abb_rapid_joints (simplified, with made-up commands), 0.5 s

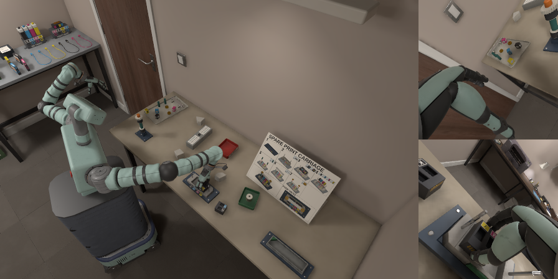R joints 103 53 -113 55 -111 136 -55, 539 -361 55, -2 1 -100, -95 -32 1, 44, tips 13 11 104, 18 68 105, 3 68 105. L joints -48 63 98 124 144 -113 41, 221 497 254, 0 0 -100, -100 0 0, 81, tips 13 10 103, 18 -89 104, 3 -90 105. Torso joints 196. Base. Camera 192 -1078 1314, 32 59 -74, 87 -49 -1
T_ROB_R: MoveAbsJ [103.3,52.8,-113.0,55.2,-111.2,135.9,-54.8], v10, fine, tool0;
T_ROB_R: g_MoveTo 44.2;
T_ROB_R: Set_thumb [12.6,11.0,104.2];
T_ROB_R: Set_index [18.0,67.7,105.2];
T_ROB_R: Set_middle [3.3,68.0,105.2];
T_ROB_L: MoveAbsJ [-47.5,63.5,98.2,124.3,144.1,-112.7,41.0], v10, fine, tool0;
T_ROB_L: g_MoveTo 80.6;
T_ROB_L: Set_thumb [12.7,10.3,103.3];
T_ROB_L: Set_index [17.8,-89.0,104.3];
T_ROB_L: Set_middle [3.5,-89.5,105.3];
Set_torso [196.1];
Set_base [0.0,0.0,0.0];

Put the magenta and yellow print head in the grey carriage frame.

T_ROB_R: MoveAbsJ [102.8,52.6,-112.6,55.7,-111.4,135.1,-53.2], v10, fine, tool0;
T_ROB_R: g_MoveTo 29.6;
T_ROB_R: Set_thumb [14.2,35.9,98.4];
T_ROB_R: Set_index [17.0,51.3,102.4];
T_ROB_R: Set_middle [3.5,58.6,103.2];
T_ROB_L: MoveAbsJ [-47.5,63.4,98.2,124.3,144.1,-112.7,40.9], v10, fine, tool0;
